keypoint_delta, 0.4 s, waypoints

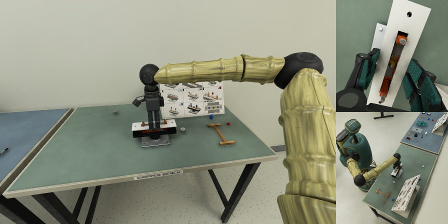R -68 385 523, 0 100 1, -15 -1 99, 55. Head -14 32. Camera 486, 0 53 85, 100 0 0

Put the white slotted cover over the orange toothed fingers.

R501509500498501509501501490
